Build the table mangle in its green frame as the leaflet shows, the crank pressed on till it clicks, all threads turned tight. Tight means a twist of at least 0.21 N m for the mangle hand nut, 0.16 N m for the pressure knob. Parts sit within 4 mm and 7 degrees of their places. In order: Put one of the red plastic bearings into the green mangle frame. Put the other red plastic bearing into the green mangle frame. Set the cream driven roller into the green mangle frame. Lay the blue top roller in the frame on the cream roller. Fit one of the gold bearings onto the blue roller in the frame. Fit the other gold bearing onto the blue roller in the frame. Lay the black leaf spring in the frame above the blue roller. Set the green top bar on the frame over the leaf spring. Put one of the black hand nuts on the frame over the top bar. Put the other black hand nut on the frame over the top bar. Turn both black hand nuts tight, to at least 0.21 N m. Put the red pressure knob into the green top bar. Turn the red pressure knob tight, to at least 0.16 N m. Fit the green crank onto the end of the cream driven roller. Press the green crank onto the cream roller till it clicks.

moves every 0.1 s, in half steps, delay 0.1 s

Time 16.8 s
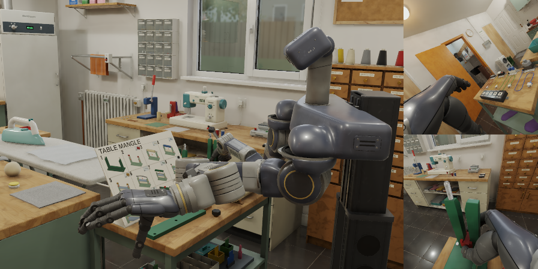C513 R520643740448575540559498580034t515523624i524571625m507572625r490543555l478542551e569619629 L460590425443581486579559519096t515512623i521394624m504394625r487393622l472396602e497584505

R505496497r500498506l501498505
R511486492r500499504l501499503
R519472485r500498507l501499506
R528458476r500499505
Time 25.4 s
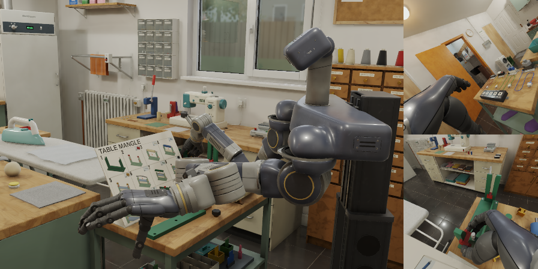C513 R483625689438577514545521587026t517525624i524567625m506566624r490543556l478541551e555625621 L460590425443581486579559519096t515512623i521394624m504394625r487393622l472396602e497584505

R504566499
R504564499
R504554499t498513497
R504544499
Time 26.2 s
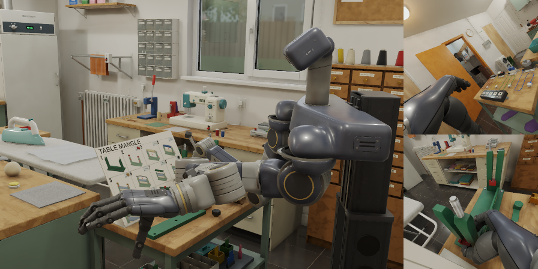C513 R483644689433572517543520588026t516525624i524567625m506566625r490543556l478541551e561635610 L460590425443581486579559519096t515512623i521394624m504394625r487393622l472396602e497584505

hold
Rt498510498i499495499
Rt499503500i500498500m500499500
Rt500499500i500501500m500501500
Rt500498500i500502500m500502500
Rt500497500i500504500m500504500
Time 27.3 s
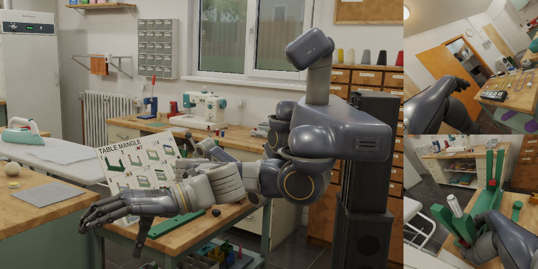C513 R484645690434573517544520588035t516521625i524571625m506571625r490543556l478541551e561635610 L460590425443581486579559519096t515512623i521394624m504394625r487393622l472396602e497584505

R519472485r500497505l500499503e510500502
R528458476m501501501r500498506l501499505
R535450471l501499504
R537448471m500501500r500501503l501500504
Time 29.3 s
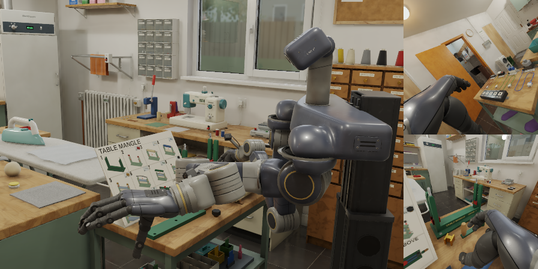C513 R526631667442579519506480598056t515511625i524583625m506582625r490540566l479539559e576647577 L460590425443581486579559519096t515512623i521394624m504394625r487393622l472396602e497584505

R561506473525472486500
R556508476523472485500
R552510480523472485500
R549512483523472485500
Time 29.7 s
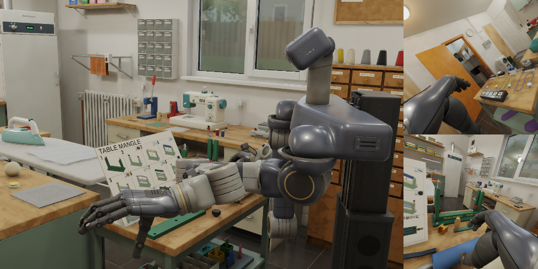C513 R539633662447581522483464592057t515511625i524583625m506582625r490540566l479539559e573647565 L460590425443581486579559519096t515512623i521394624m504394625r487393622l472396602e497584505

R545514487525474486500e498500490
R540516488524474488500e501500494
R540518488526470486500
R542516492525472486500
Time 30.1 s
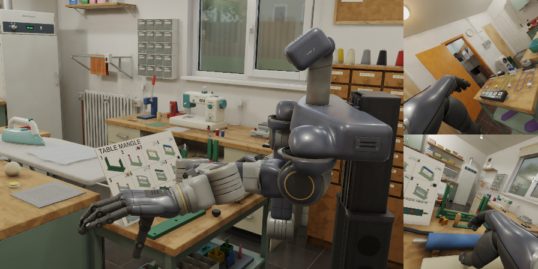C513 R547636659450582527462451578057t515511625i524583625m506582625r490540566l479539559e571647562 L460590425443581486579559519096t515512623i521394624m504394625r487393622l472396602e497584505

R539516494523474485500
R537518494525474486500
R537518494525474486500
R534516491522474487500
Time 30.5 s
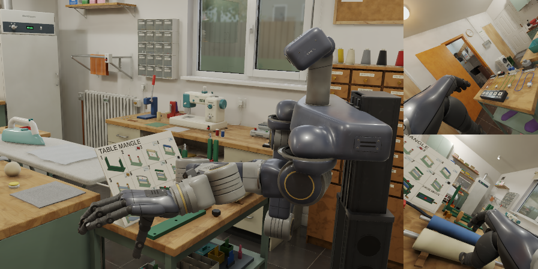C513 R555640658453582532442444559057t515511625i524583625m506582625r490540566l479539559e570647565 L460590425443581486579559519096t515512623i521394624m504394625r487393622l472396602e497584505

R521508495513484492500
R508502499
R502500498
hold
hold
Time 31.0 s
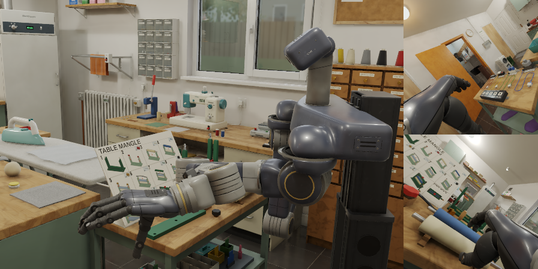C513 R559641657453582534434442548057t515511625i524583625m506582625r490540566l479539559e571647569 L460590425443581486579559519096t515512623i521394624m504394625r487393622l472396602e497584505

hold
R504500501
hold
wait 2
R488522510500500498500
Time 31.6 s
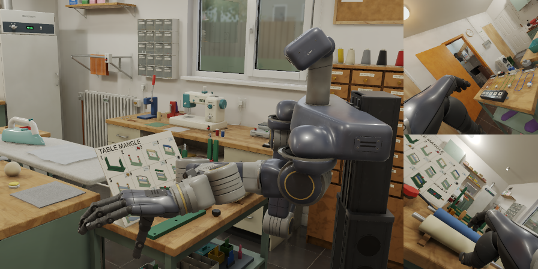C513 R559642657453582534434442549057t515511625i524583625m506582625r490540566l479539559e571647569 L460590425443581486579559519096t515512623i521394624m504394625r487393622l472396602e497584505

R474544522
R470550522
R477542517
R489524508
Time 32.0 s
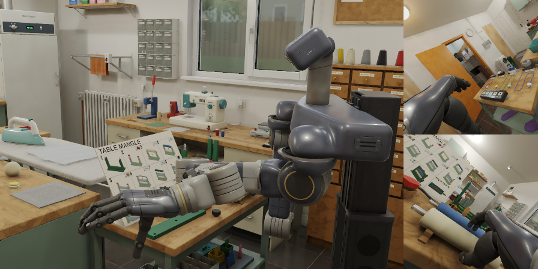C513 R554650661454582534434443549057t515511625i524583625m506582625r490540566l479539559e571647567 L460590425443581486579559519096t515512623i521394624m504394625r487393622l472396602e497584505

R498506502
hold
Rt500497500
Rt500505500i500496500m500496500
Rt500506500i500488500m500488500
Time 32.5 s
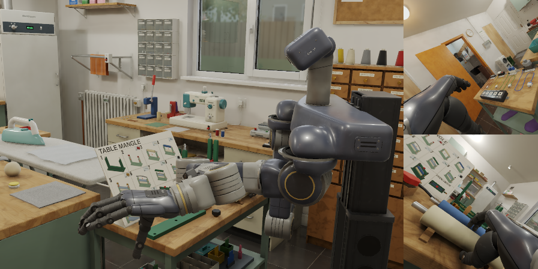C513 R553652662454582534434443549054t515513625i524583625m506582625r490540566l479539559e571647567 L460590425443581486579559519096t515512623i521394624m504394625r487393622l472396602e497584505

Rt500505500
Rt500504500i500494500m500495500
hold
Rt501513498i499495499m500495498r500501498l500500498
Rt502521495i498490498m500491497r500500497
Rt502523494i498489497m500489496l501500497
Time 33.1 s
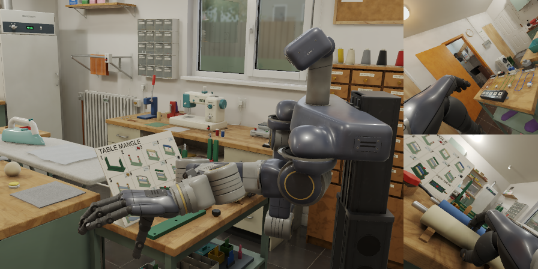C513 R553652662454582534434443549041t515518625i524574626m506574625r490540566l479539559e571647567 L460590425443581486579559519096t515512623i521394624m504394625r487393622l472396602e497584505

R502494500t502524494i499487497m500487496r500500497
R500468502r500500497l501501497
R495440507
R485422520m499489497r500500497l500500498
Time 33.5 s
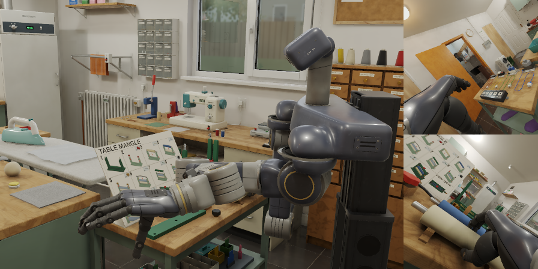C513 R553651662454582534434443549039t515519624i524573625m506573625r490540562l479539556e571647567 L460590425443581486579559519096t515512623i521394624m504394625r487393622l472396602e497584505

R475420531l500500498
R468420537
R463422543r500501497l500501498e495490574
R463422545
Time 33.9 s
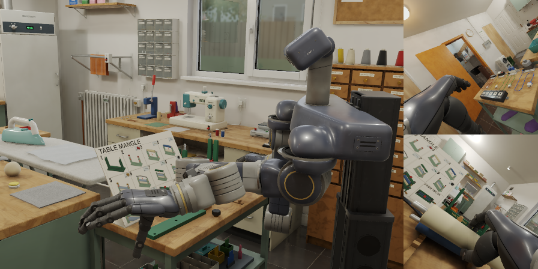C513 R547635669454582534434443549039t515518625i524572625m506572625r490540559l479540553e572647579 L460590425443581486579559519096t515512623i521394624m504394625r487393622l472396602e497584505

R460420546
R460420548
R458420550r500501499l500501499
R456424550
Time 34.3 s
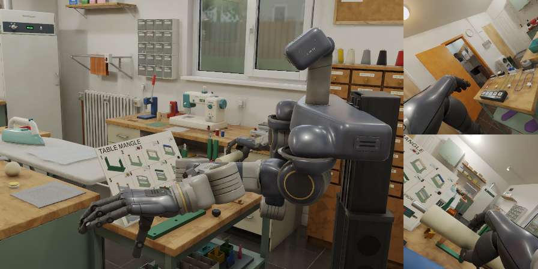C513 R538619680454582534434443549039t515518625i524572625m506572625r490541557l479541552e570643597 L460590425443581486579559519096t515512623i521394624m504394625r487393622l472396602e497584505

R453426553502500500500
R449434557r499502499
R444442558
R438460561
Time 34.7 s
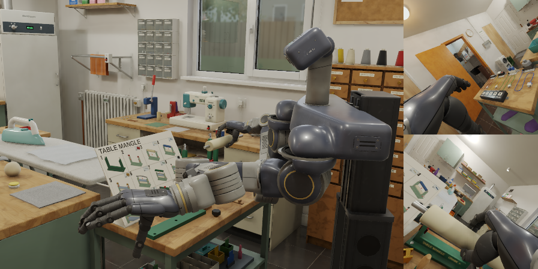C513 R527604692454582533433443548039t515518625i524572625m506572625r490542556l478542551e566633614 L460590425443581486579559519096t515512623i521394624m504394625r487393622l472396602e497584505

R433478564
R431500564
R434516561
R441522552
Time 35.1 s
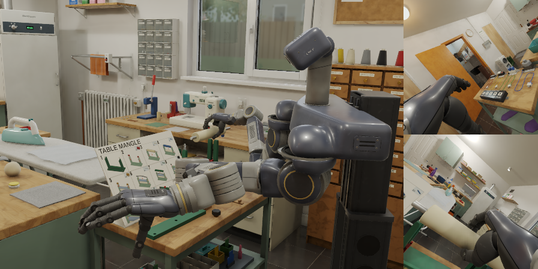C513 R512600706454582533433443548039t515518625i524572625m506572625r490543556l478542551e560624623 L460590425443581486579559519096t515512623i521394624m504394625r487393622l472396602e497584504

R453518539
R477508521
hold
hold
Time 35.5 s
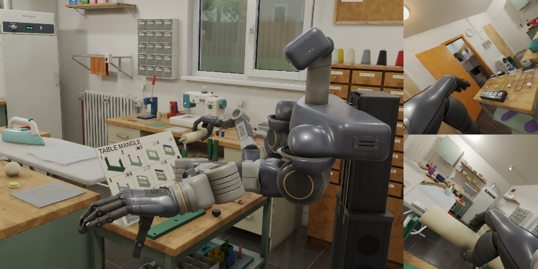C513 R501605716454582533433443548039t515518625i524572625m506572625r490543556l478542551e556620626 L460590425443581486579559519096t515512623i521394624m504394625r487393622l472396602e497584504

hold
hold
hold
R503492496
R503492494
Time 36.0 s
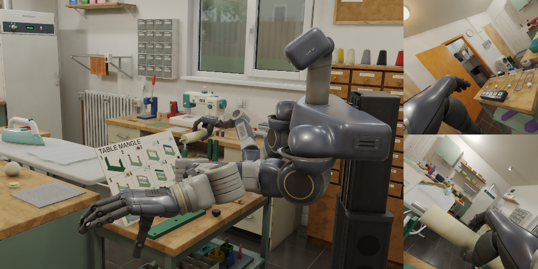C513 R502605716454582534434443548039t515518625i524572625m506572625r490543556l478542551e556621626 L460590425443581486579559519096t515512623i521394624m504394625r487393622l472396602e497584504

hold
hold
hold
R503518496
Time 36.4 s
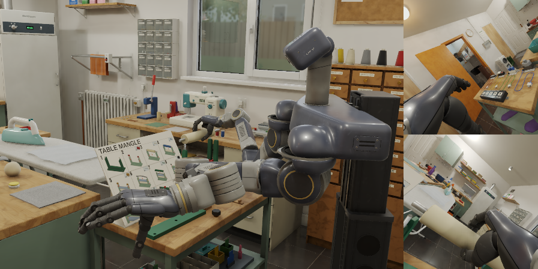C513 R502605716454582534434443548039t515518625i524572625m506572625r490543556l478542551e556621626 L460590425443581486579559519096t515512623i521394624m504394625r487393622l472396602e497584504

R503546494
R503560494
R503560496502500500500
R503568496t501525494m500490497
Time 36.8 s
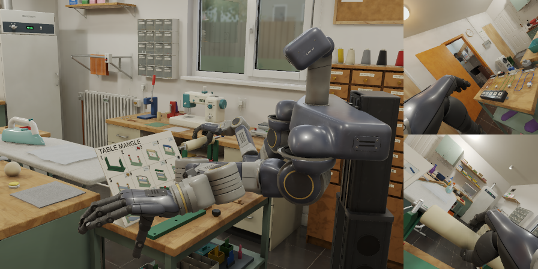C513 R502615715454582534434443548039t515518625i524572625m506572625r490543556l478542551e557625622 L460590425443581486579559519096t515512623i521394624m504394625r487393622l472396602e497584504

R503576496
R503578496
R503570496
R503552496
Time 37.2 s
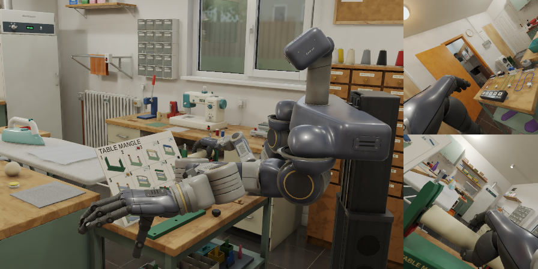C513 R501633716454582534434443548039t515518625i524572625m506572625r490543556l478542551e558630617 L460590425443581486579559519096t515512623i521394624m504394625r487393622l472396602e497584504

R503532496
R503512496
hold
hold
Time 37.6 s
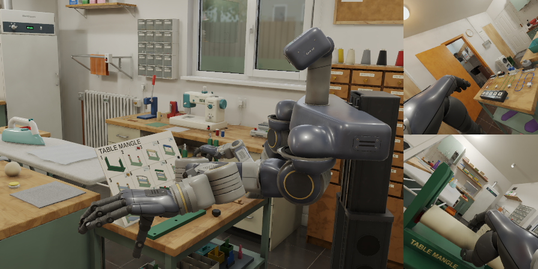C513 R501640716454582535434442548039t515518625i524572625m506572625r490543556l478542551e558632614 L460590425443581486579559519096t515512623i521394624m504394625r487393622l472396602e497584504

hold
hold
R503492496
hold
hold
R503492496
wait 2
R501496496t500513498i499495499m500495499
Rt501500500i500499500m500499500
R503496496t500499500i500502500m500502500
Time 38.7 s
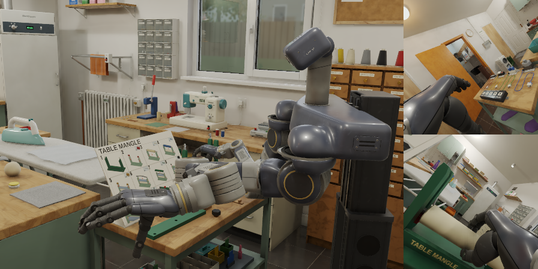C513 R501640715454582535434443548040t515518625i524572625m506573625r490543556l478542551e558632614 L460590425443581486579559519096t515512623i521394624m504394625r487393622l472396602e497584504

Rt500498500i500503500m500503500
Rt500498500i500504500m500504500
Rt500494500i500508500m500508500r500499502l500499501
Rr501496503l501497503
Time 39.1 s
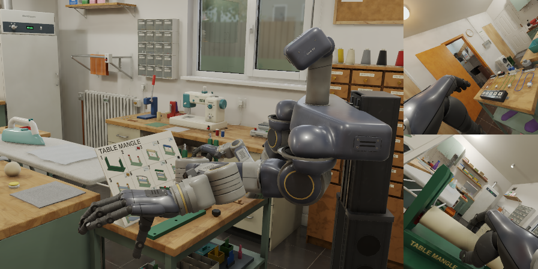C513 R501639715454582535434442548047t515514625i524576625m506576625r490543556l478542551e558632614 L460590425443581486579559519096t515512623i521394624m504394625r487393622l472396602e497584504

Rt500497500r500499505l500499504
Rr500499504l500499503
Rt500501500r500500506l500501504
R507488493r500499505l501499504
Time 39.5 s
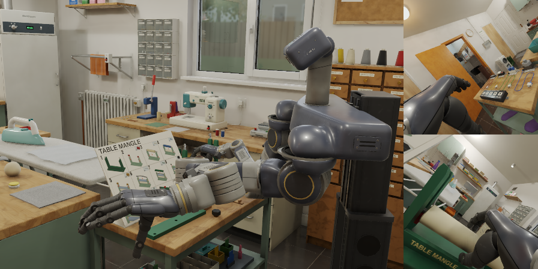C513 R501640715454582535434442548057t515510625i524582625m506582625r490541561l478540555e558632614 L460590425443581486579559519096t515512623i521394624m504394625r487393622l472396602e497584505

R516470486r500500504l501499504
R527450480r500500502
R535432473
R535424473e516498504
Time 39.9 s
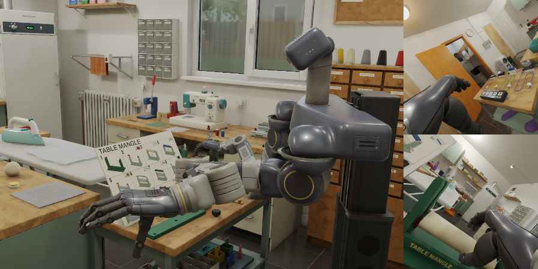C513 R505632712454582535434443548056t515511625i524582625m506582625r490540566l479539559e559632614 L460590425443581486579559519096t515512623i521394624m504394625r487393622l472396602e497584505

R530422476
R521440485
R509470491
hold
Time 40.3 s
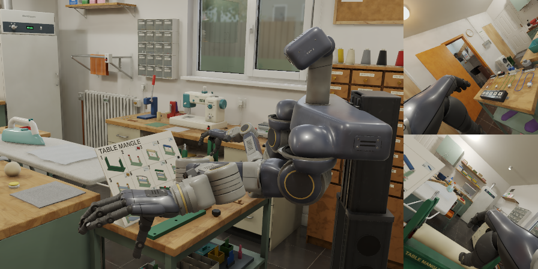C513 R511619708454582535434442548056t515511625i524582625m506582625r490540566l479539559e561631615 L460590425443581486579559519096t515512623i521394624m504394625r487393622l472396602e497584505

hold
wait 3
R502498500
hold
hold
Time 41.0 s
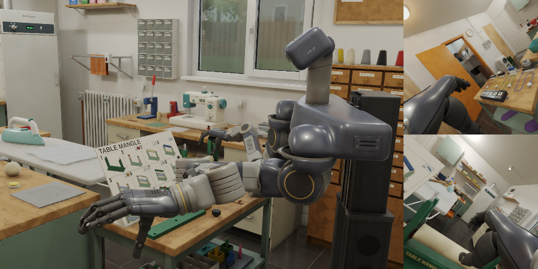C513 R511619708454582534434443548056t515511625i524582625m506582625r490540566l479539559e561631615 L460590425443581486579559519096t515512623i521394624m504394625r487393622l472396602e497584505

hold
R520506473502500502500i500501500m500501500
R541516446
R556520430502500502500
R562520427
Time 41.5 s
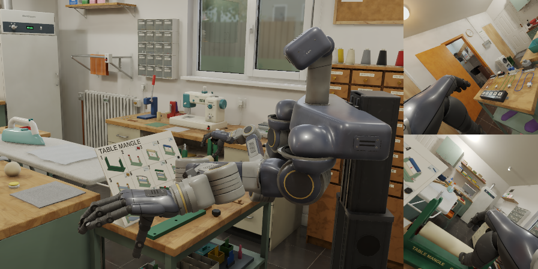C513 R515621703453581535434442548057t515511625i524582625m506583625r490540566l479539559e563635611 L460590425443581486579559519096t515512623i521394624m504394625r487393622l472396602e497584505

R562526425499498504500
R560530424499498504500
R558536426502500502500
R558542428502500502500
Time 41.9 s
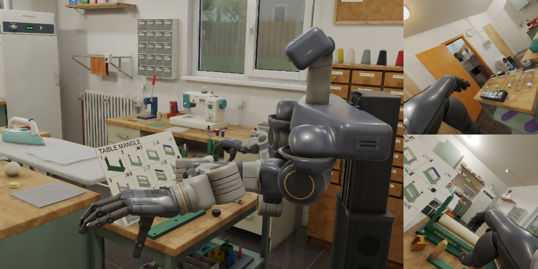C513 R527626688452580536435440547057t515511625i524583625m506583625r490540566l479539559e568643596 L460590425443581486579559519096t515512623i521394624m504394625r487393622l472396602e497584505

R555550432
R553554435500498502500
R545550446
R535540457500500502500
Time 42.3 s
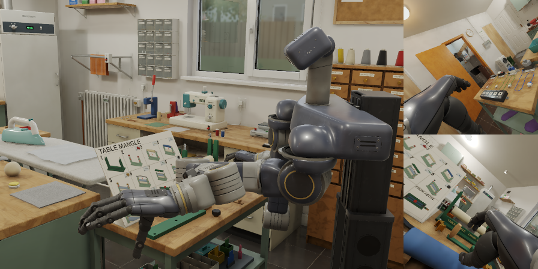C513 R539636673450579537436438546057t515511625i524583625m506583625r490540566l479539559e571647578 L460590425443581486579559519096t515512623i521394624m504394625r487393622l472396602e497584505

R520522475
hold
hold
hold
